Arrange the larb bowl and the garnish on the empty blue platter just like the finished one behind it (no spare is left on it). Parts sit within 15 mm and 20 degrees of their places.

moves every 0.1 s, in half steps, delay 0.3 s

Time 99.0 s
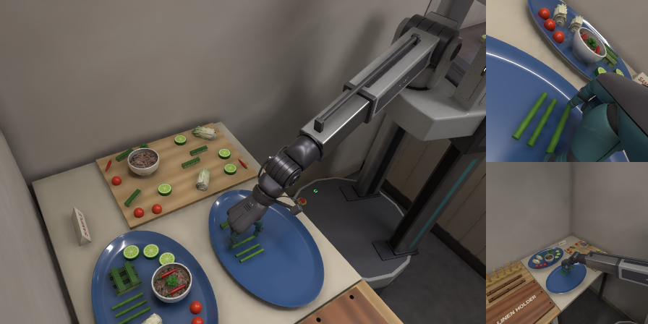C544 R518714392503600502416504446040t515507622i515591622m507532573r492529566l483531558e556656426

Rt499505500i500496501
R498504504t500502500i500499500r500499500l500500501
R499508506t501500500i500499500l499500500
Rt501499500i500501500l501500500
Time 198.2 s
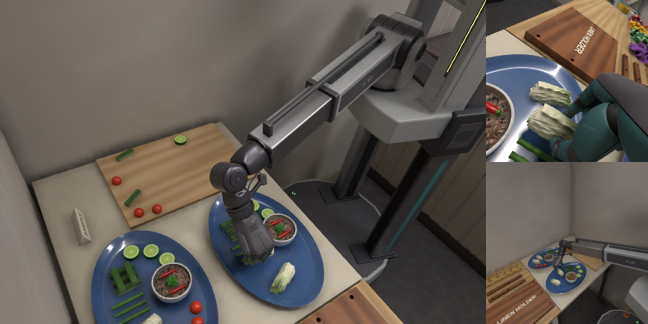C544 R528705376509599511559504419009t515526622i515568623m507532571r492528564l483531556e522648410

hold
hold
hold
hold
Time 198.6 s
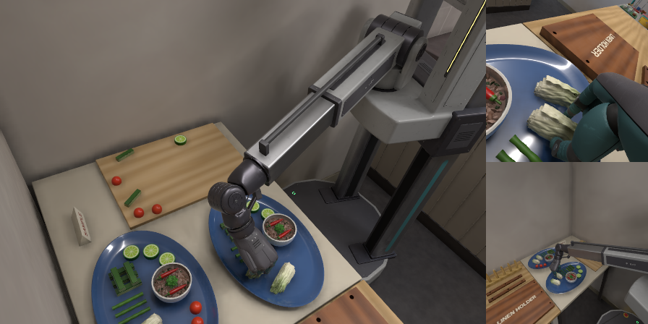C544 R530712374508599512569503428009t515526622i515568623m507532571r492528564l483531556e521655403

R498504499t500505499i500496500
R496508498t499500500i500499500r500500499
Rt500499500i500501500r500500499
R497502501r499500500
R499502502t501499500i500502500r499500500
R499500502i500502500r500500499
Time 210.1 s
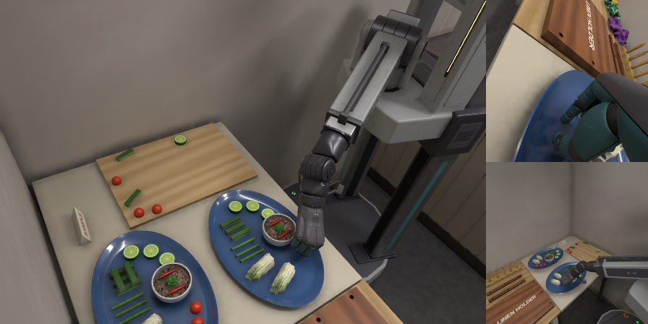C544 R558713388479598500514503401001t515533622i516562622m506536586r492532579l482532570e573651434

R466406503t500493500i500506500
R444418513
R422442525
R408468532
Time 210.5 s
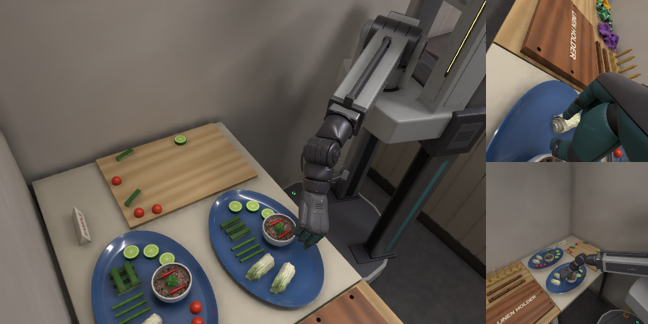C544 R555693386479598500514503401017t515523622i515573623m506536586r492532579l482532570e571635434

R400486531
R396496529
R395500527
R396500525
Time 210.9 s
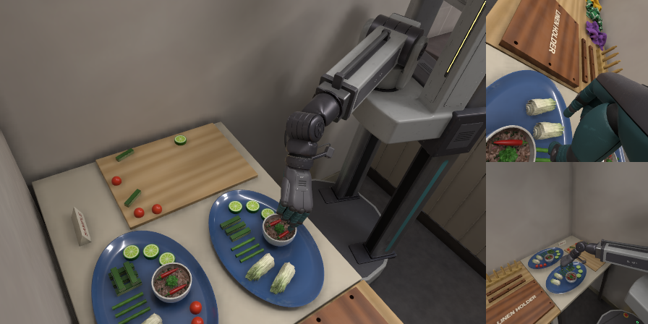C544 R541682390479598500514503401020t515520622i515574623m507536587r492532579l482532570e560629437

R394500524
R395500522
R395500522
R396500525
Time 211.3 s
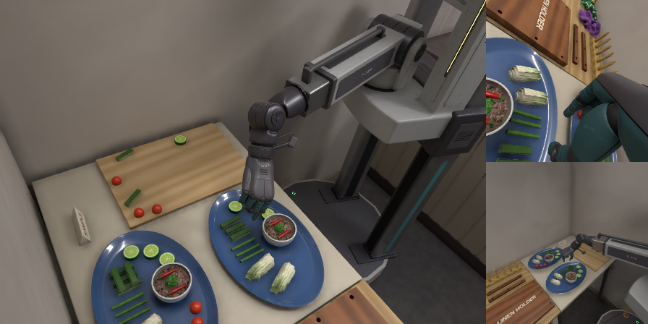C544 R516682397479598500515503401020t515520622i515574623m507536587r492532579l482532570e535628440

R394500524
R395500522
R397500523
R396498525
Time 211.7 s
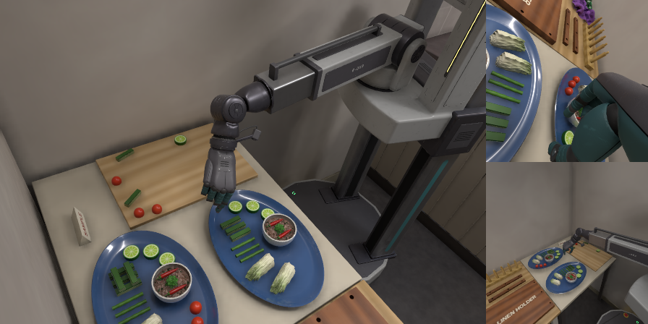C544 R493682402479598500515503401020t515520622i515574623m507536587r492532579l482532570e514629443

R394498524
R397504523
R404518522
R408536521
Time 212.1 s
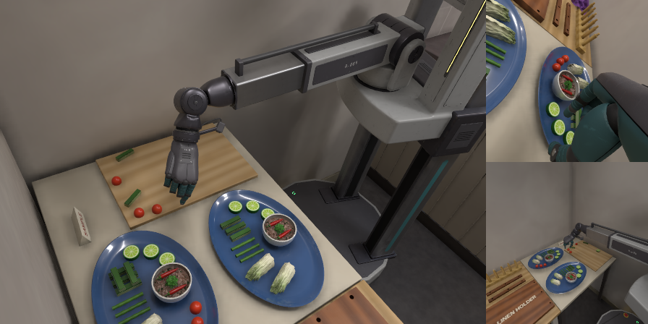C544 R471682407479598500514503401020t515520622i515574623m507536587r492532579l482532570e493629445

R428562517
R449582513
R471588507
R488578503
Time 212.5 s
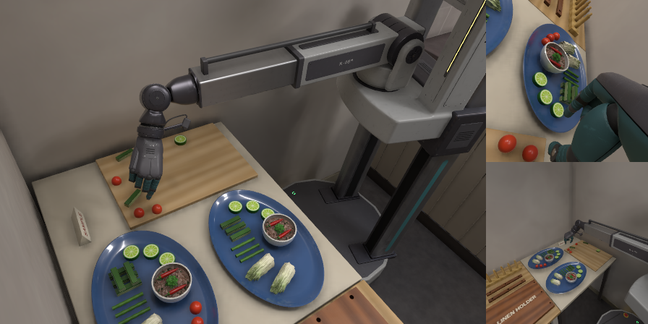C544 R453686411480598500515503401020t515520622i515574623m507536587r492532579l482532570e478633447

R497546503
R499514502
R499500502
hold
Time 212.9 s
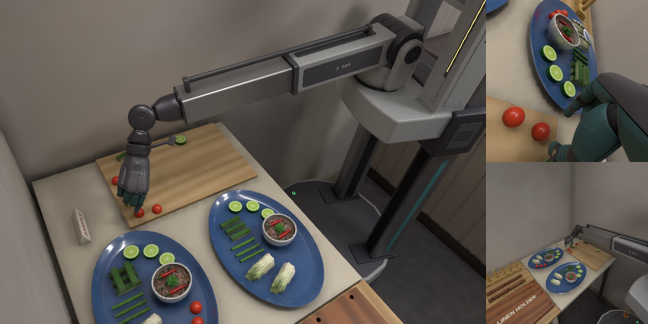C544 R445704412479598500514503401020t515520622i515574623m507536587r492532579l482532570e471648448

R499502502
R499514502
R499528502
R501532503
R501526503
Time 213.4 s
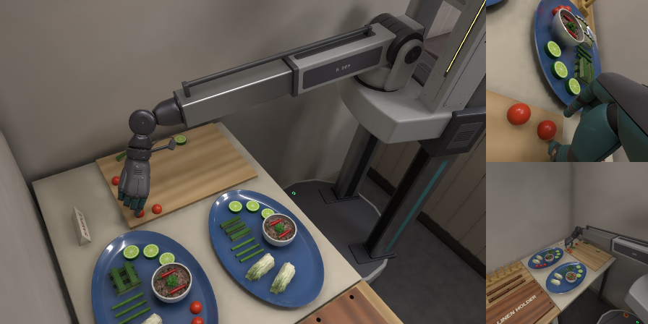C544 R445706412479598500514503401020t515520622i515574623m507536587r492532578l482532570e471651448

R499514502
R499504502
hold
hold
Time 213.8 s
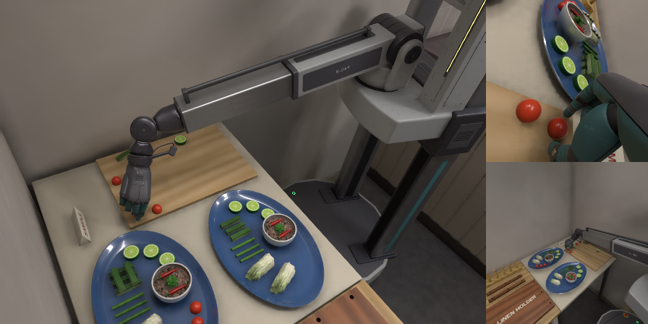C544 R445712412479598500514503401020t515520622i515574623m507536587r492532579l482532570e471655448

Rt500504500i500499500
Rt500507500i500495500
Rt500510500i500492500
Rt501506499i501490499
Rt500505500i500495500
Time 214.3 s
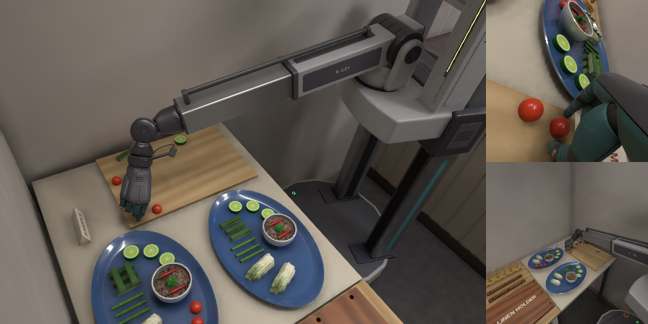C544 R445713413479598500514503401018t515522622i515573623m507536587r492532579l482532570e471656448

Rt500503499i500498500
Rt501507498i501496500m500499497r500499496l501500498
Ri501494499m500498496l501499496
Rt501507498i501493499m500498496r500499496
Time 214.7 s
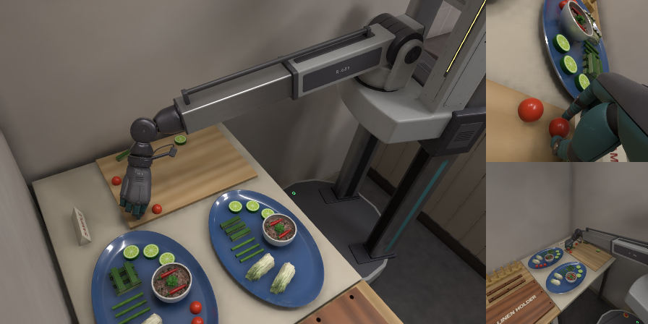C544 R445713412479598500514503401009t515528622i515566623m507536587r492532579l482532570e471656448

Rm500498496r500499496l501499496
Rm500498496r500499496l501500497
Rm500499496r500499496l501500497
Rm500499496r500499496l501500498
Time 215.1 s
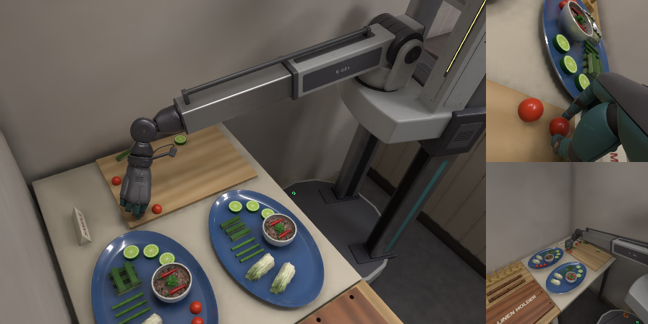C544 R445713412479598500514503401006t515530622i515566623m507534582r492531574l483531566e471656448

hold
Rm500500497r500500496l500500499
hold
R501500503
hold
R499500502
hold
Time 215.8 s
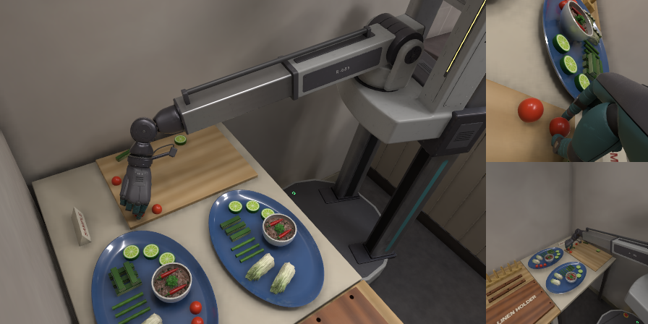C544 R445713413479598500514503401005t515530622i515566623m507533575r492530568l483531561e471656448

R499482502
R499450502
R502420501
R507402499
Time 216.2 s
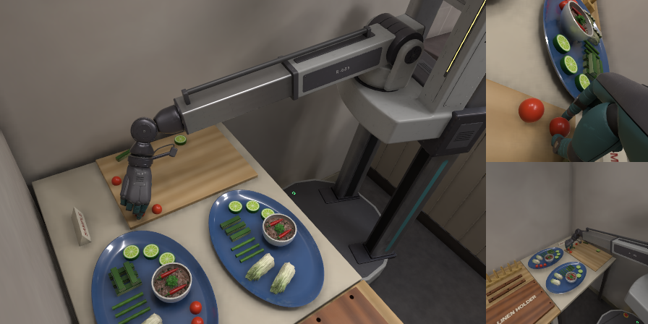C544 R445711413479598500514503401005t515530622i515566623m507533575r492530568l482531561e471655448

R528406495
R559428490
R583458483
R598482479
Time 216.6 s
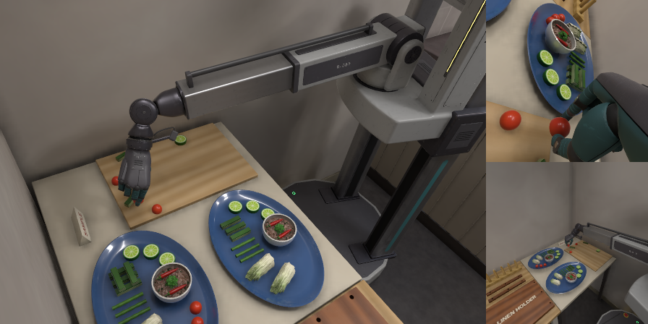C544 R448692412479598500514503401005t515530622i515566623m507533575r492530568l482531561e474638448

R605496478
R607500479
R605502478
R605500480
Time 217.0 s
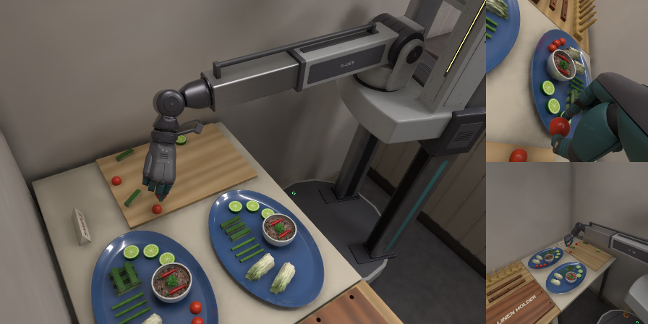C544 R469687407479598500514503401005t515530622i515566623m507533575r492530568l482531561e494633445

R605500480
R607500479
R607500479
R607498479
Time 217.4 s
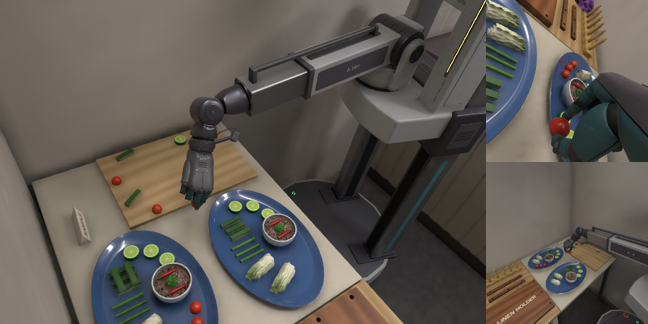C544 R492687402478598500514504401005t515530622i515566623m507533575r492530568l482531561e516633443

R605500480
R605500478
R603500477
R604500475
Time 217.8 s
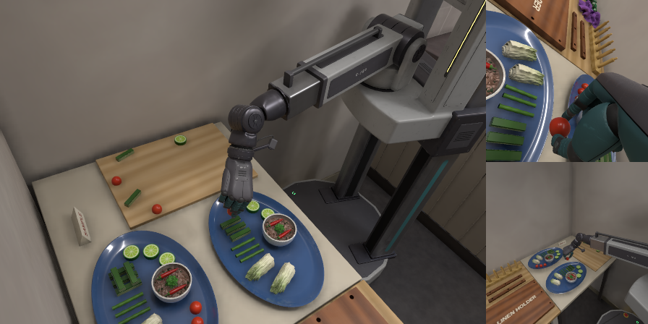C544 R513687398478598500514504401005t515530622i515566623m507533575r492530568l482531561e532633441

R601500472
R599500466
R592512468
R580536476
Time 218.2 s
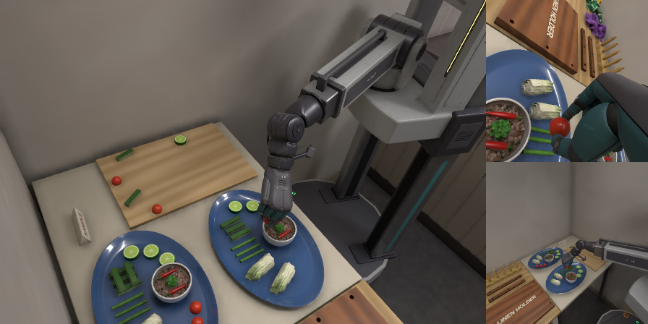C544 R539687391478598501514504401005t515530622i515566623m507533575r492530568l482531561e558632437

R556564487
R528590501
R510596511
R505584513
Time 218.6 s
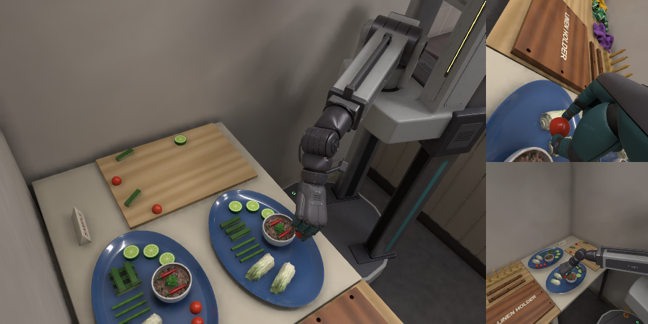C544 R556695386478598501514504401005t515530622i515566623m507533575r492530568l482531561e572638433

R503560512
R501526507
hold
R497498501
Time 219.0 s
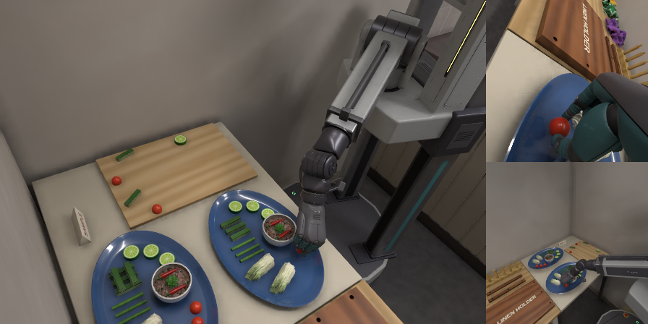C544 R558713388479598500514503401005t515530622i515566623m507533575r492530568l482531561e574653435

hold
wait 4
R496504498t500503499i500497499r500500499
R494508498t499500500i500501500r500500499
R496506500t500499500r499500500
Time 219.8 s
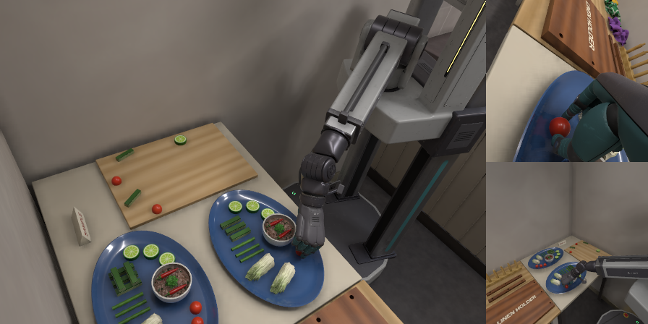C544 R558713388479598500514503401005t515530622i515566623m507533575r492530568l482531561e574653435

R497504501r499500500
Rt500499500i500501500r500500499
Rt500499500r501500500
R497496501t501495500i500505500m500500501
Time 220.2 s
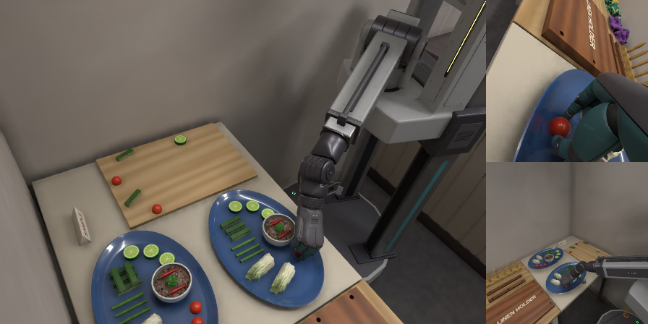C544 R558715388479598500514503401007t515528622i515568623m507533575r492530569l482531561e573654434

R497488501t501491500i500508500m500500505r500500503l500500504
R494460498t500489500i499510500m500502507r499500505l500501506
R492428492t500489500i500511500m500502507r499500505l500501506
R491406490t500489500i500511500m500502506r499501503l500501506
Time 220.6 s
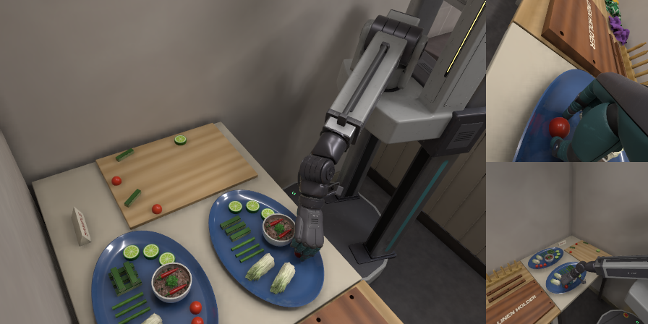C544 R558714388479598500514503401014t515523622i515573623m507533577r493530570l483531562e573654434

R484398491t500489500i500511499m500501503r500501503l500501503
R457420508500504500500t500492500m499501503r500501502l500501502
R428450526499510502500t500495500r500501502l500501502
R405476538499512502500
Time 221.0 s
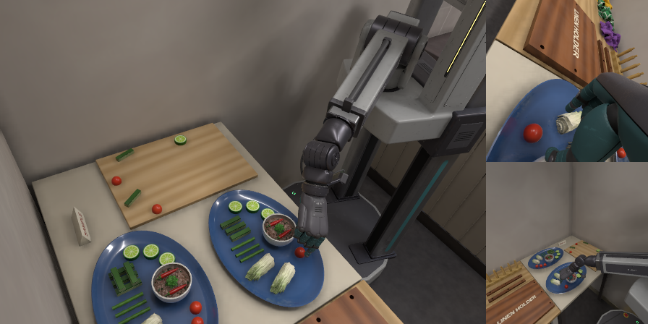C544 R556695385479598500514503401036t515509622i515587623m507535585r492531576l482531569e572639433

R399492544500514504500
R397500543500516504500
R394500539500516504500
R394500535499516506500
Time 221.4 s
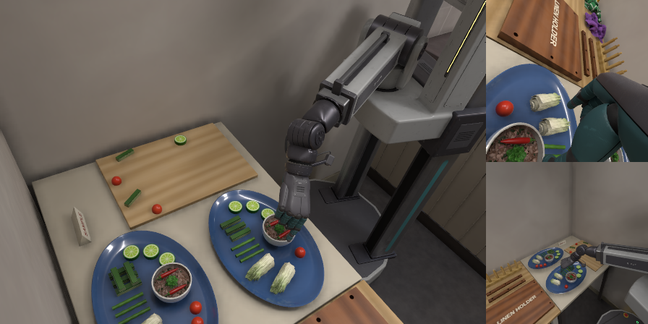C544 R538688393477597502506503400044t515504622i515590622m506536587r492532578l482532570e560634438

R392500534501518507500
R393500537501518507500
R394500539501520507500
R397500543501520507500
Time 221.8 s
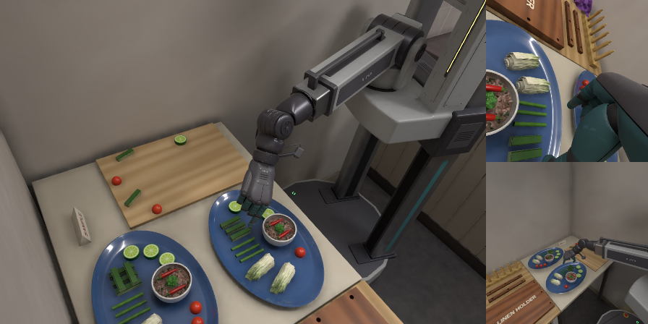C544 R518688400475597504496503400044t515504622i515590622m506536587r492532578l482532570e549634442

R398500545501520507500
R401500549501520507500
R401500553501520507500
R403502559502520505500
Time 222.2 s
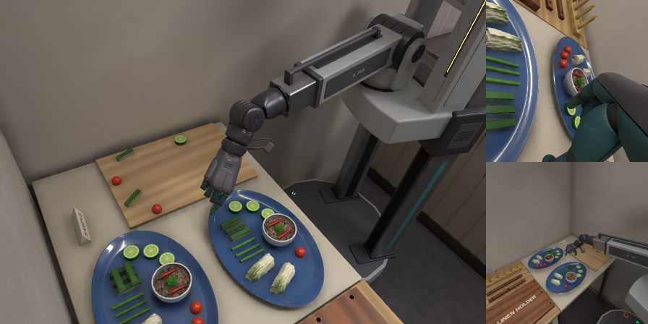C544 R496688409472596509481503402044t515504622i515590622m506536587r492532578l482532570e534634446

R406502562502520505500
R410500564501520507500
R413500567501520507500
R415500572502520505500
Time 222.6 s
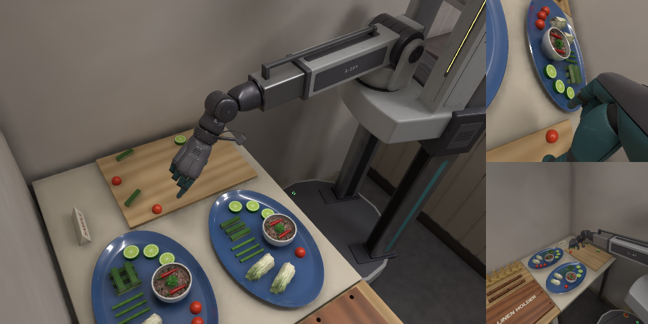C544 R473688422470594514465503406044t515504622i515590622m506536587r492532578l482532570e516635454

R416500575502518505500
R417500577502518505500
R420500579504518506500
R423500578504516506500
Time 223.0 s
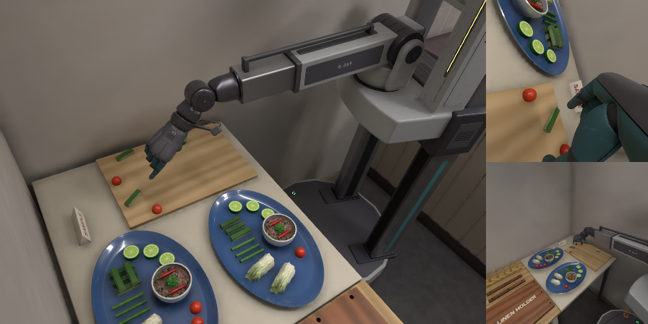C544 R457688435469593519454503411044t515504622i515590622m506536587r492532578l482532570e506636460

R421500577503514503500
R421502577503514503500
R425506574503514503500
R438532563503512503500
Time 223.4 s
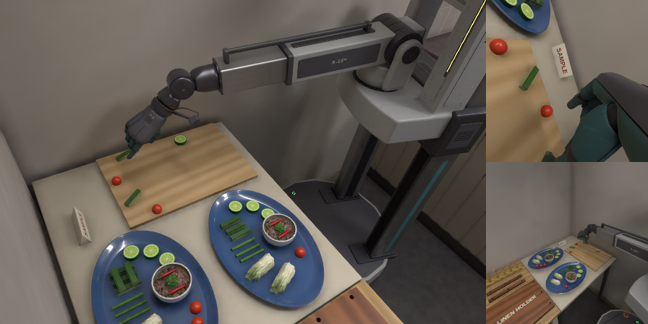C544 R439688453469592524443503418044t515504622i515590622m506536587r492532578l482532570e494636471

R455560544501508503500
R477578523
R492578508
R500548500
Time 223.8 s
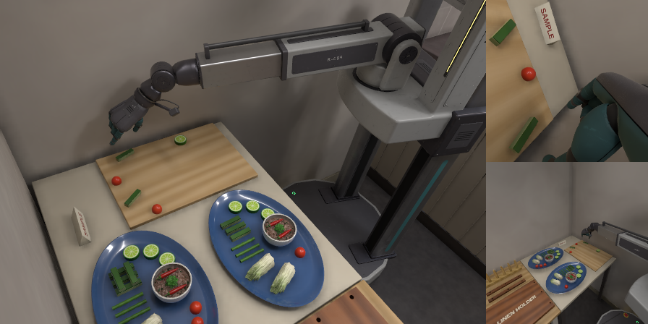C544 R424695468470591529435503424044t515504622i515590622m506536587r492532578l482532570e479643482

R500516500
hold
hold
hold
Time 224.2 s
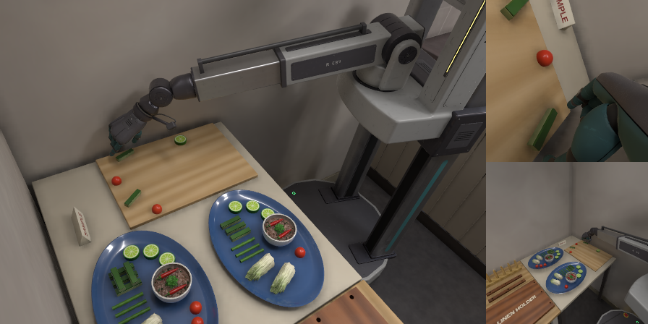C544 R423706469470591529435502424044t515504622i515590622m506536587r492532578l482532570e478652482

R500500500
R502500501
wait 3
R500516500
R500532500
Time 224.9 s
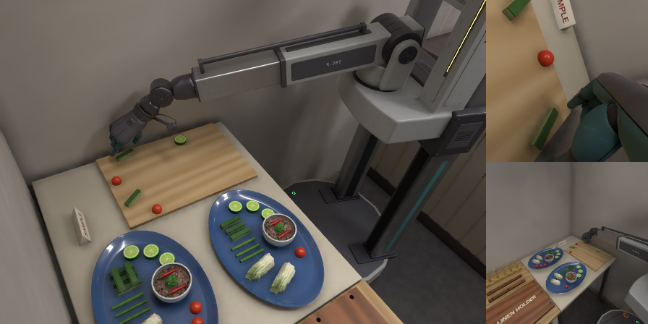C544 R423706469470591529435502424044t515504622i515590622m506536587r492532578l482532570e478652482

R499534502502502501500
R497526501
R500516500
hold
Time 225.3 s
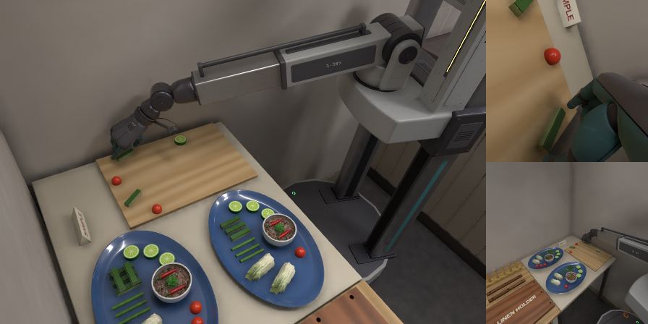C544 R423711469470591530435503424044t515504622i515590622m506536587r492532578l482532570e478656482

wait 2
Rt500504500i500497501
R497500501498500499500t500507500i500493501
Rt500510500i500490501
R499500502500500500500t500502500i500497501m500500499r500499499
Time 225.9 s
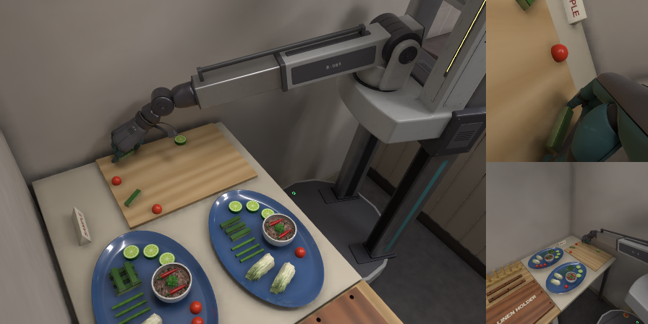C544 R424713469470590530434503425043t515505622i515590622m506536587r492532578l482532570e478658482

Rt500505499i500494500m501499496r500499496l501499497
Rm501498496l502499496
Rt500507499i500493500m500498496r500499496
R503496499500498500500t501510499i501492500m500498496r500499496l502499496
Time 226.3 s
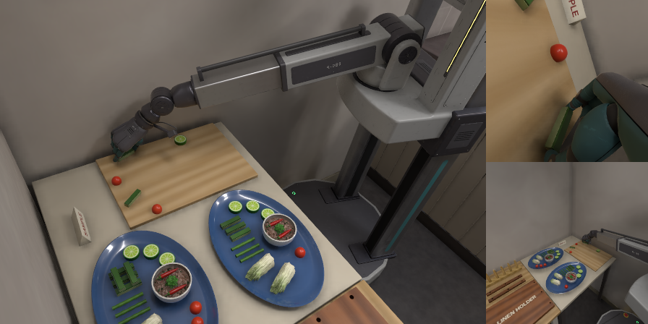C544 R423713469470591530434503425035t515510622i515584623m506536586r492531578l482532570e478658482

R515480491500494500500i501491500m500498496r500499496l501499496
R533466479500490500500m500499496r500499496l501499496
R557472464500482500500m500499496r500499496l501500497
R576484450500476500500m500499496r500499496
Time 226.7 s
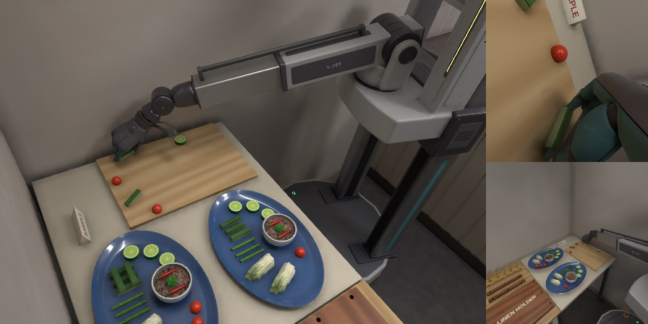C544 R425711468469591529436503423031t515512622i516583623m506533580r492530573l483530564e479657482

R585494445500472500500m500500497r500499496l500501498
R586500446500468500500
R586502446499464497500m500501498r500500497
R586502448499462497500
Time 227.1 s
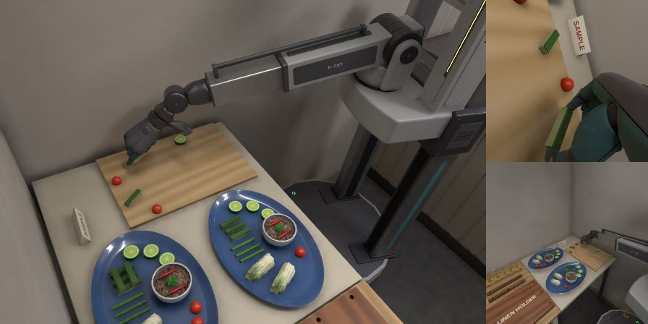C544 R440707458464590524449503414030t515512622i516583623m507532575r492529569l483530560e492653478

R586502446498462499500
R586502446498462499500
R585500445499460497500
R585500445501458498500t500507499m500500499r500501498
